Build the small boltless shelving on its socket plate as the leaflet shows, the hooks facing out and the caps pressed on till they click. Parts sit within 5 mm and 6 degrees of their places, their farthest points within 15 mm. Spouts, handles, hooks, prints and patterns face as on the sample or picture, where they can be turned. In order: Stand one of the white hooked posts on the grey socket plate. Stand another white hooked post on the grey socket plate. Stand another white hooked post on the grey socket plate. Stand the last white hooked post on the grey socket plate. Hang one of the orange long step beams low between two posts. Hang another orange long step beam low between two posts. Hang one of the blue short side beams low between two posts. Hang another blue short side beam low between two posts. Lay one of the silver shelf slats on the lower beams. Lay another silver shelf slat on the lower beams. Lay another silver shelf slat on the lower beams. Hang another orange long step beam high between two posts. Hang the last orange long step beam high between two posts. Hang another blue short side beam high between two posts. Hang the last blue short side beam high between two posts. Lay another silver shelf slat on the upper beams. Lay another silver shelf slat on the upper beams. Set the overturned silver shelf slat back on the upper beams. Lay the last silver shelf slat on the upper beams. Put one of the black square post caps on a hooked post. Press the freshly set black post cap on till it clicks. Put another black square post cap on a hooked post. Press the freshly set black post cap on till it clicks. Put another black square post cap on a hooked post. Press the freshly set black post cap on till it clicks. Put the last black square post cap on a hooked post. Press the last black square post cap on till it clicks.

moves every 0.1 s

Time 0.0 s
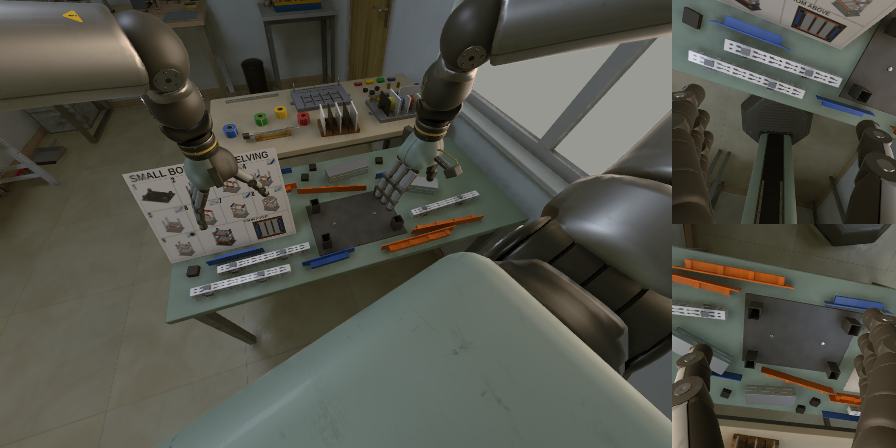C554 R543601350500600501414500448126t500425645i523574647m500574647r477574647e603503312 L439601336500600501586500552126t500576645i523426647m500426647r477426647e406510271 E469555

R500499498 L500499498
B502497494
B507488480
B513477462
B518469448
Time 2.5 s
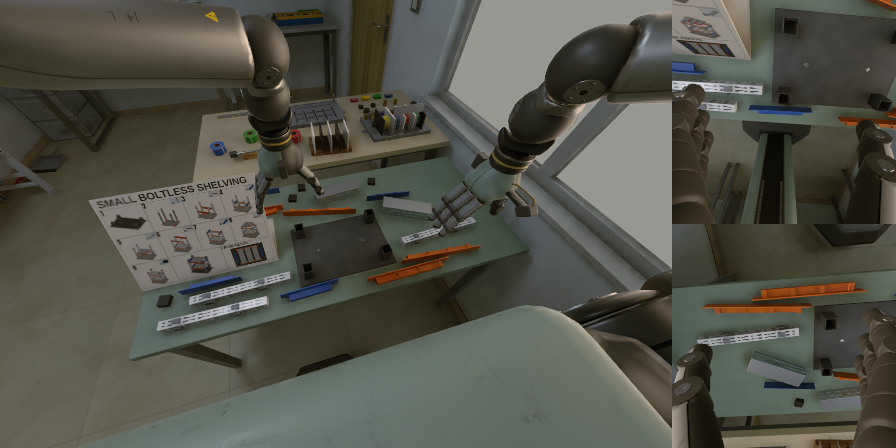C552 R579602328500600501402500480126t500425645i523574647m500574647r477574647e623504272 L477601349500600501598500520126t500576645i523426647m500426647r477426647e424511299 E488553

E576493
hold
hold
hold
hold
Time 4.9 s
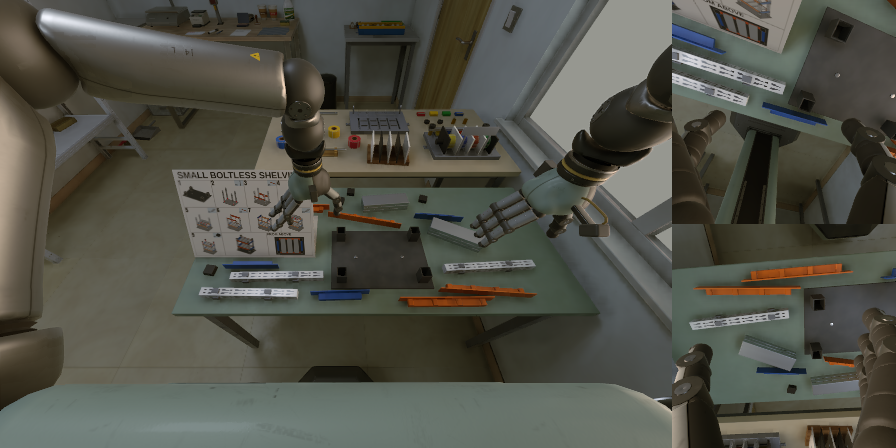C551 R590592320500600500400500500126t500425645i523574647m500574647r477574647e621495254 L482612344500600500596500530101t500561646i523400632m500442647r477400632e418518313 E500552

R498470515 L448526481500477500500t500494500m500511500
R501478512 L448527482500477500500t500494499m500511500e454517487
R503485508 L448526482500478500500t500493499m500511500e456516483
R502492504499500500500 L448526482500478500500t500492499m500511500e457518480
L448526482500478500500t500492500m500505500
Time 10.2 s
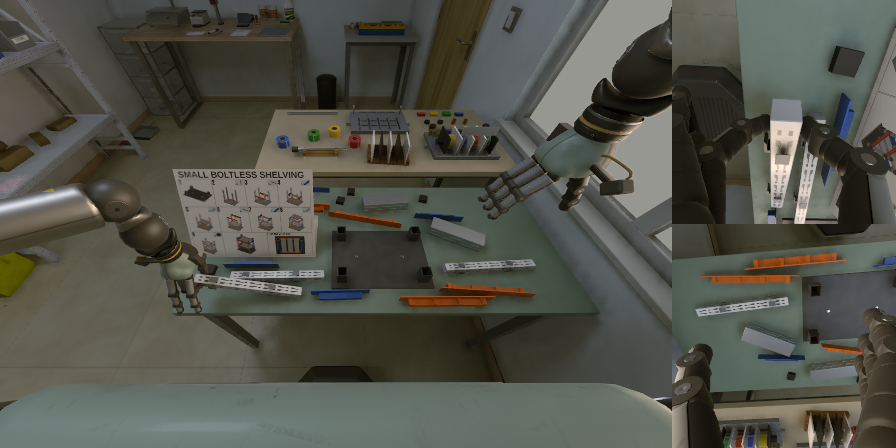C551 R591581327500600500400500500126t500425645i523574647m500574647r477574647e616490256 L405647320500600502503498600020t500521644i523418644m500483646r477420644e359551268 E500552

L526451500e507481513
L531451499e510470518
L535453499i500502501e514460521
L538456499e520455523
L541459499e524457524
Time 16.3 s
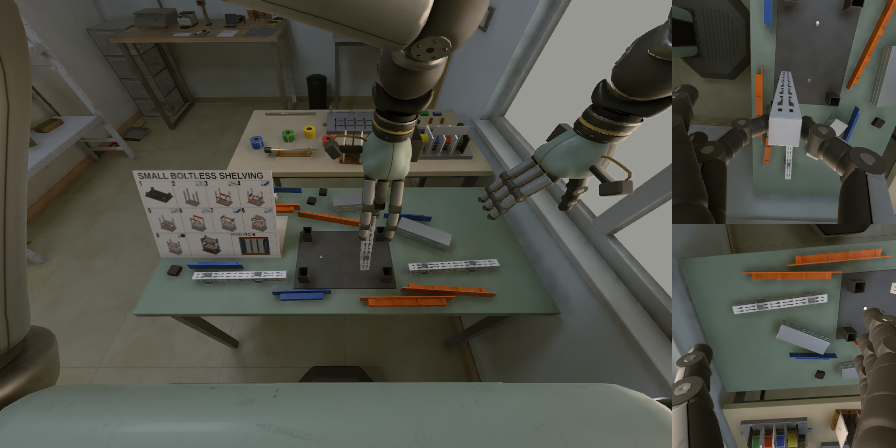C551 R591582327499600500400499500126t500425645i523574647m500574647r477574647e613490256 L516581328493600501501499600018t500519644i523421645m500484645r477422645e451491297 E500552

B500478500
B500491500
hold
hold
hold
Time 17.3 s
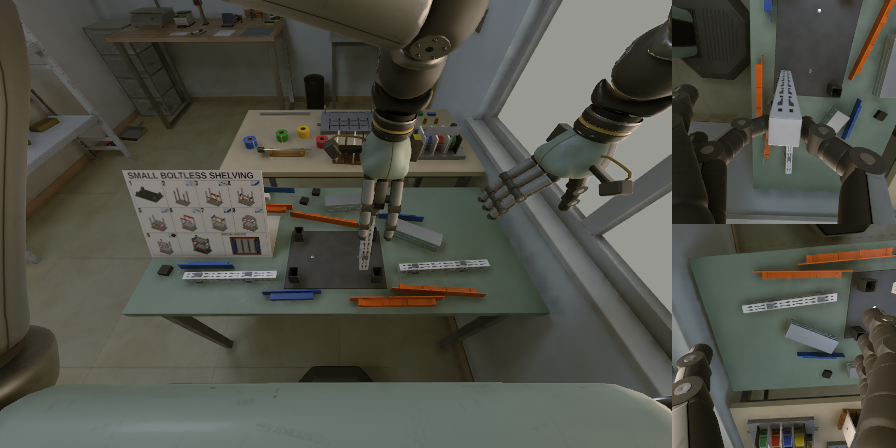C551 R591581327500600500400500500126t500425645i523574647m500574647r477574647e614490256 L516581329493600502501499600018t500519644i523421645m500484645r477422645e452491297 E500552

hold
L504500500
L512502501
L522504503
L529506504
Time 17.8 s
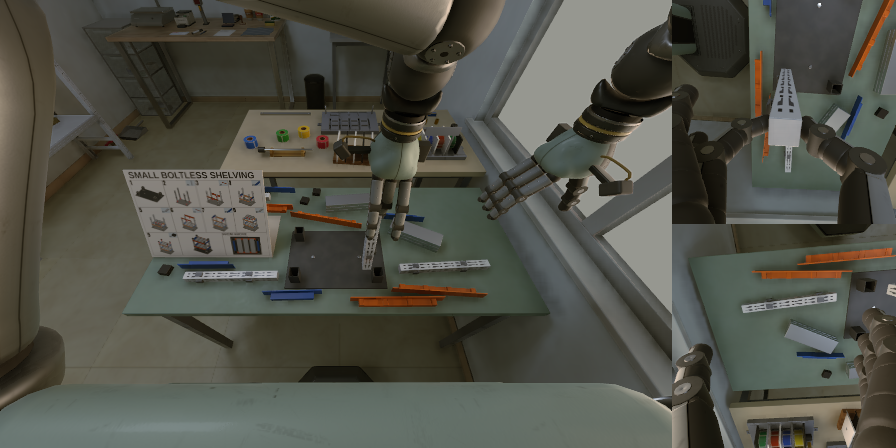C551 R591581327500600500400500500126t500425645i523574647m500574647r477574647e615490256 L522582330493600501501499600018t500519644i523421645m500484645r477422645e458493297 E500552

L527506504
L521505503500500499500
L511505502
L503505500
L500504499
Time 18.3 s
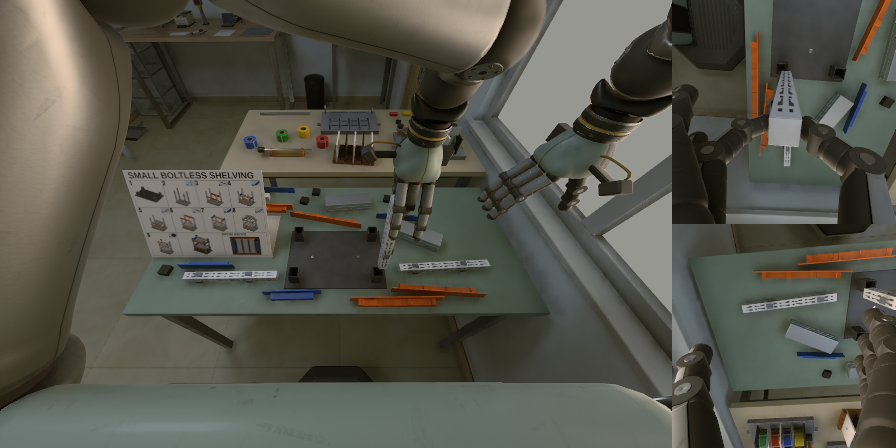C551 R591581327500600500400500500126t500425645i523574647m500574647r477574647e614490256 L531586332494600501500499600018t500519644i523421645m500484645r477422645e468497297 E500552

hold
hold
hold
hold
hold
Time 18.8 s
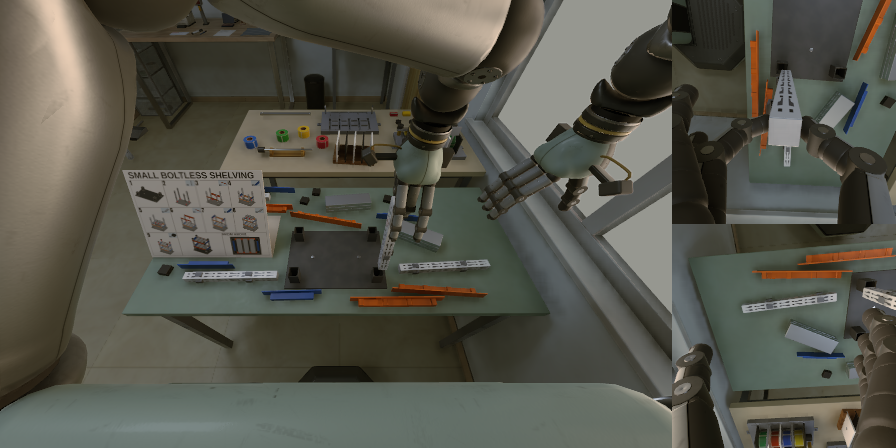C551 R591581327500600500400500500126t500425645i523574647m500574647r477574647e615490256 L532586332494600501500499600018t500519644i523421645m500484645r477422645e468498297 E500552

Le502505503
Le502509507
Le502510508
L499501498499500501500t500467482i500501500m500547465r500501501
L499503498498501503500
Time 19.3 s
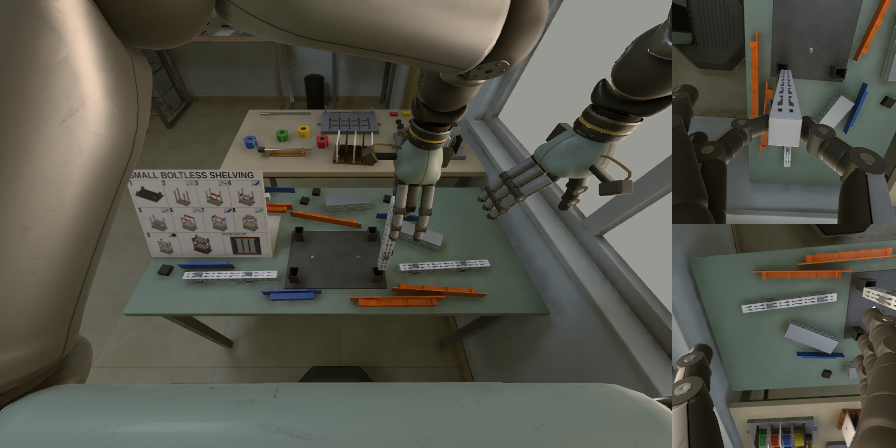C551 R591581327500600500400500500126t500425645i523574647m500574647r477574647e615490256 L532587332493600500500500600018t500519644i523422645m500484645r477422645e468501300 E500552

L499503497498501503500
L500502498498501503500e512508500
L499501498
hold
hold
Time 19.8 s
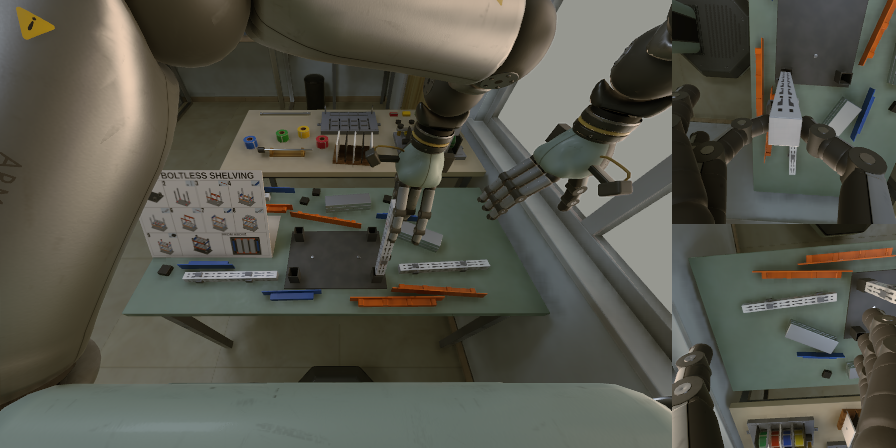C551 R591581327500600500400500500126t500425645i523574647m500574647r477574647e615490256 L532589331489599498502503600018t500519644i523422645m500484645r477422646e472503300 E500552

hold
hold
hold
L499500499
L499501500
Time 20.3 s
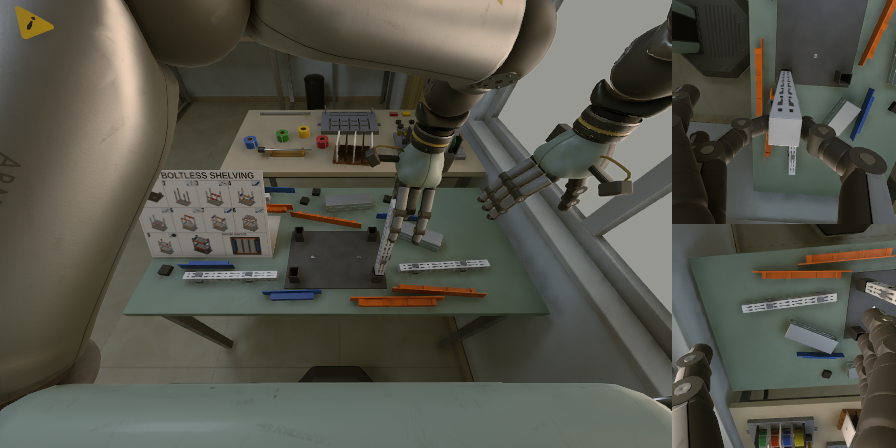C551 R591581327500600500400500500126t500425645i523574647m500574647r477574647e615490256 L532589331489599498502503600018t500519644i523422645m500484645r477422646e472503300 E500552

L499502500
L499503499
L498504498
L498504498e503501499
L499504498e504500498
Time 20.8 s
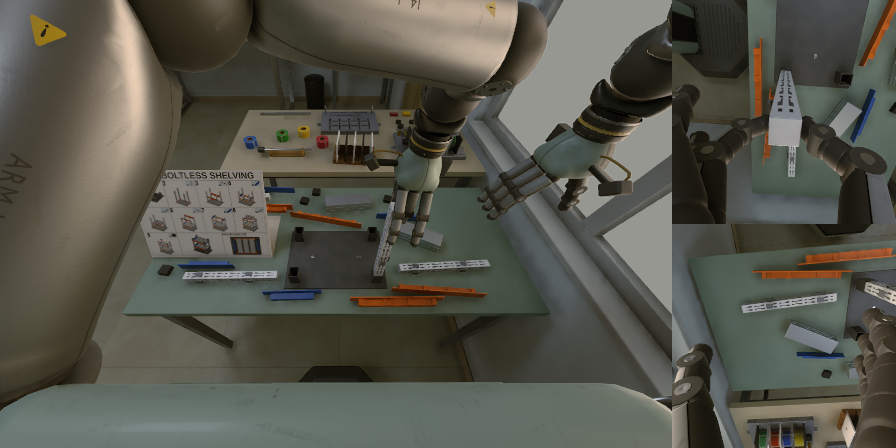C551 R591581326500600499400500500126t500425645i523574647m500574647r477574647e615490256 L531591331489599498502503600018t500519644i523422645m500484645r477422646e472504300 E500552

L499503498
L499501499500500500500
hold
hold
hold
L498501498
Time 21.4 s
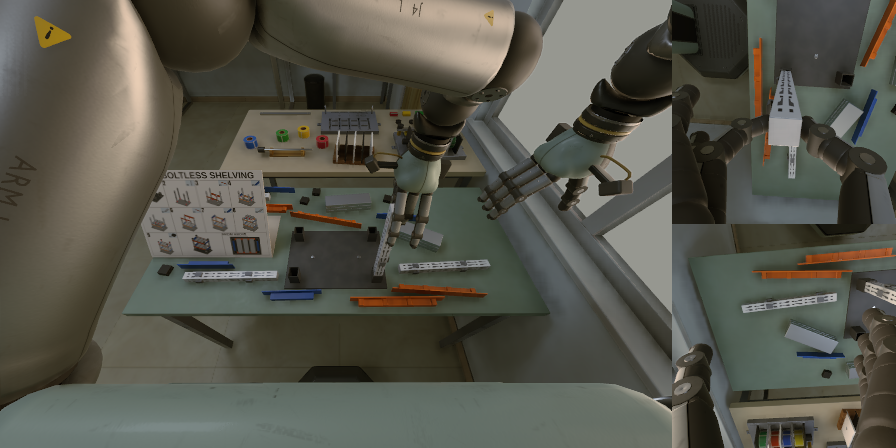C551 R591581326500600500400500500126t500425645i523574647m500574647r477574647e615490256 L532592332489599497502503600018t500519644i523422645m500484645r477422646e473504300 E500552

L498504497e502500500
L498508497501499500500e502501500
L499511498e503503501
L499514498e503507503
L499514499e502508504
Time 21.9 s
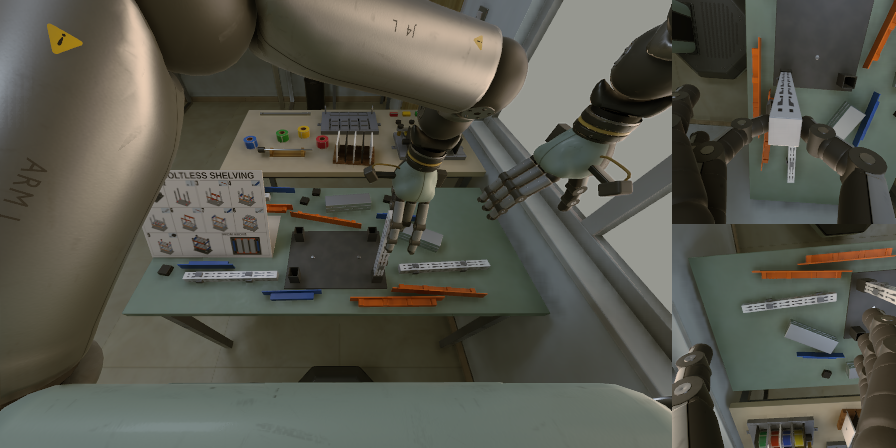C551 R591581327500600500400500500126t500425645i523574647m500574647r477574647e615490256 L532598331489599498501502600018t500519644i523422645m500484645r477422646e473505301 E500552

L498513499
L499509499
L499505498
hold
hold
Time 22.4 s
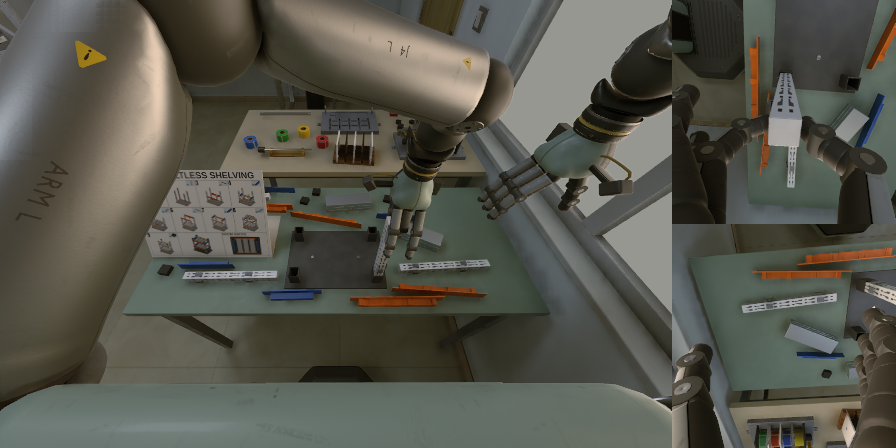C551 R591581327500600500400500500126t500425645i523574647m500574647r477574647e615490256 L532602331489599498501502600018t500519644i523422645m500484645r477422646e473507303 E500552

hold
hold
Ri500502499r500502499
Ri500510496r500510496 L498501499
Ri500517491r500517491
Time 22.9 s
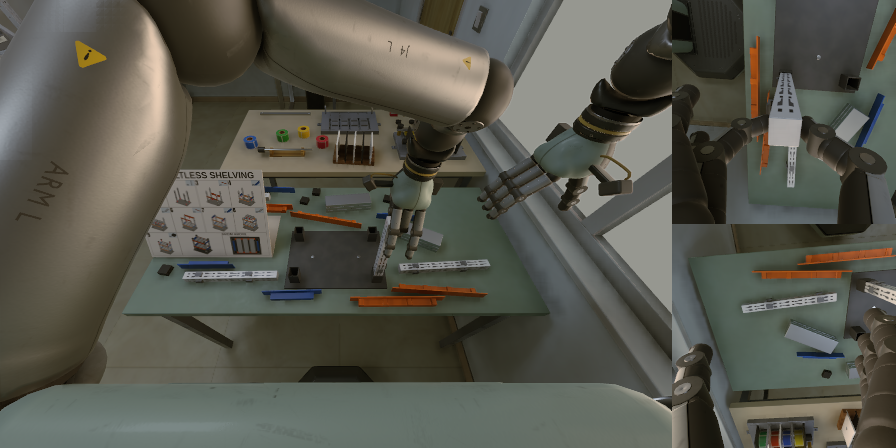C551 R591581327500600500400500500126t500425645i523576646m500574647r477576646e615490256 L532602331489599498501502600018t500519644i523422645m500484645r477422646e473507303 E500552

Ri500516491r500516491
Ri500516490r500516490
Ri500515489r500515489
hold
hold
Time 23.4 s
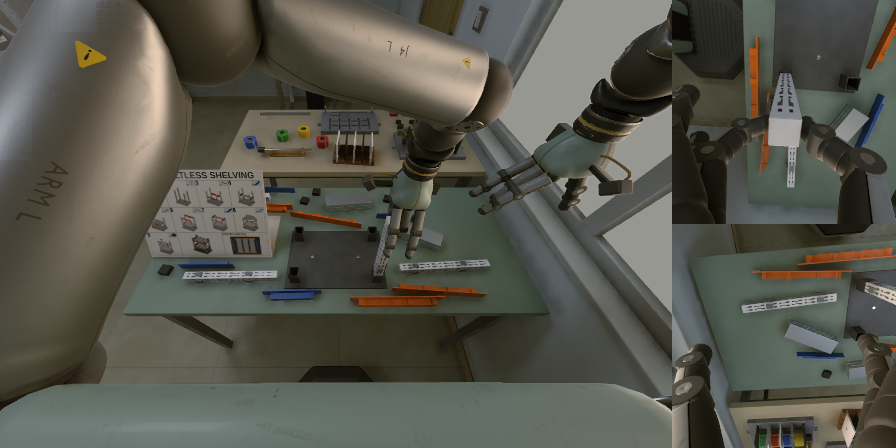C551 R591581327500600500400500500126t500424645i523600631m500574647r477600631e615490256 L531602331489599498501502600018t500519644i523422645m500484645r477422646e473507303 E500552

hold
Rt500496497i500494505m500501499r500494505
Rt500497498i500494505m500493502r500494505
Rt500510504i500494505r500494505
Rt500510504i500494505m500493502r500494505
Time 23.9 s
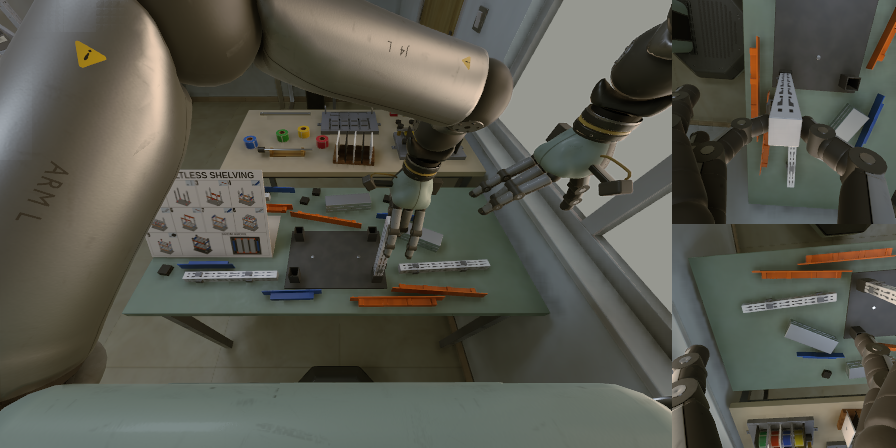C551 R591581327500600500400500500126t500423644i523597634m500569648r477597634e615490256 L531602331489599498501502600018t500519644i523422645m500484645r477422646e473507303 E500552

Rt500510504i500494504m500493502r500494504
Rt500511504i500494504m500493502r500494504
Rt500510504i500494504m500493502r500494504
Rt500509503i500493504m500493502r500493504
Ri500493504m500493502r500493504
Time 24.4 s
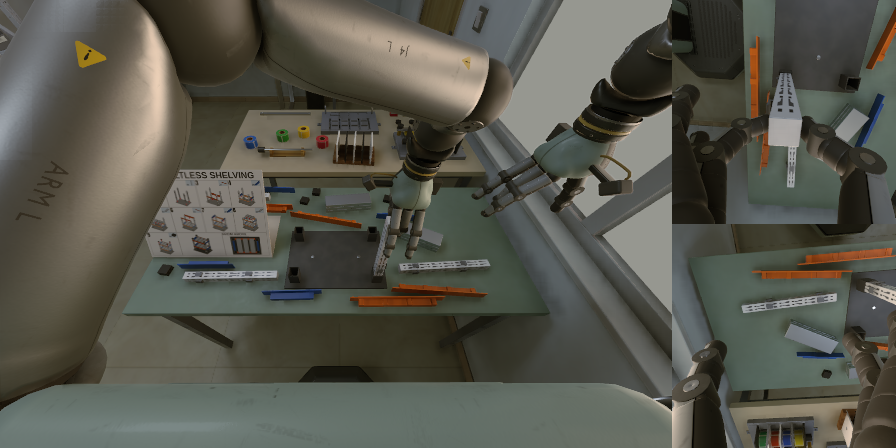C551 R591581327500600500400500500104t500438650i523588640m500560650r477588640e615490256 L531602331489599498501502600018t500519644i523422645m500484645r477422646e473507303 E500552

Rt500503500i500493504m500493501r500493504
Rt500502500i500493504m500493501r500493504
Rt500502500i500493503m500493501r500493503
Rt500503501i500493503m500493501r500493503
Rt500503501i500493503m500493501r500493503
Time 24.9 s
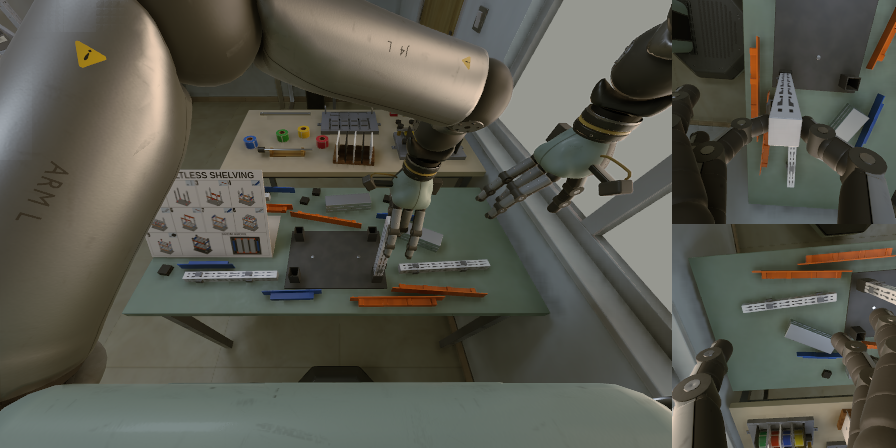C551 R591581327500600500400500500090t500442651i523577645m500550652r477577645e615490256 L531602331489599498501502600018t500519644i523422645m500484645r477422646e473507303 E500552

R498499499t500502500i500493503m500493500r500493503
Rt500501500i500493503r500493503
R498499499i500493503m500496500r500493503
Rt500502500i500493502m500496500r500493502
Rt500502500i500493502m500496500r500493502
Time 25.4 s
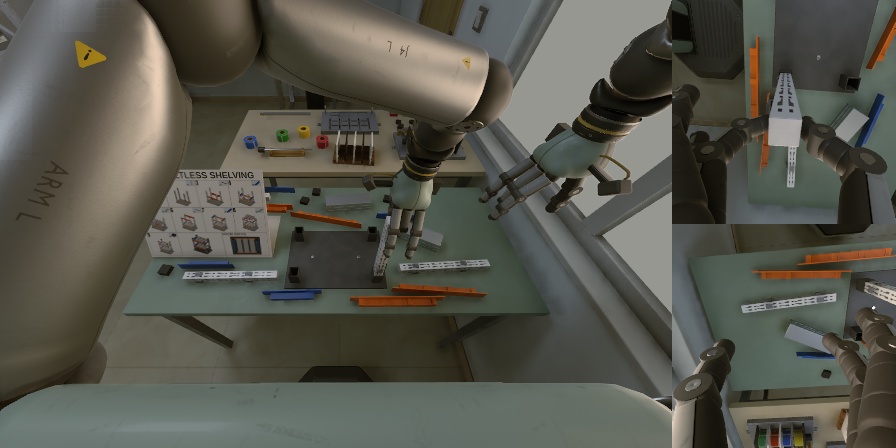C551 R591581327500600500400500500080t500445651i523568649m500543652r477568649e615490256 L531602331489599498501502600018t500519644i523422645m500484645r477422646e473507303 E500552

Ri500493502r500493502
Rt500502500i500493502r500493502 Lt500483493m500528486
Rt500502500i500493502m500498500r500493502 L498500498t500499500m500501500
Rt500502500i500493502r500493502 Lt500501500m500500501
Rt500502500i500494501r500494501 L499500498m500500499
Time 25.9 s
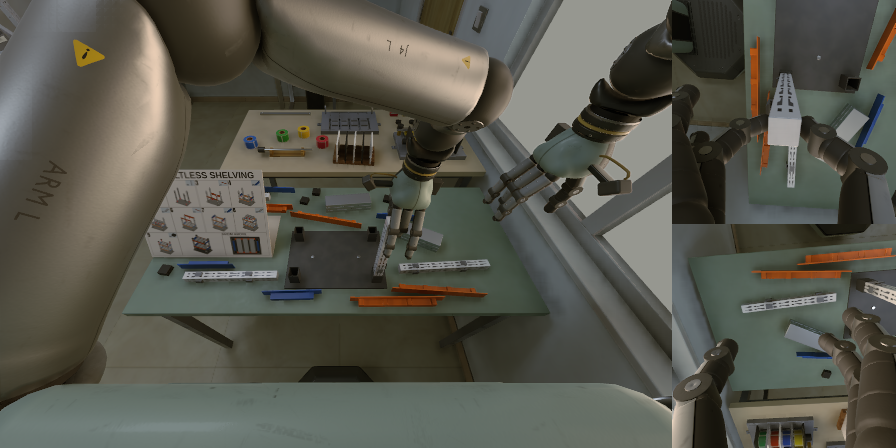C551 R591581327500600500400500500074t500447651i523558652m500539652r477558652e615490256 L531602331489599498501502600021t500520644i523422645m500481646r477422646e472507303 E500552

Rt500502500 L499500498t500501500m500501500
Rm500499499 Lt500501500i500498499m500500499r500498499
Rt500502499i500497500r500497500 L498496499t500505500i500497499m500496500r500497499
Rt500503499 L498489499t500507500i500486493m500493500r500486492
Ri500497500m500498499r500497500 L499480499t500507500i500483491r500483490
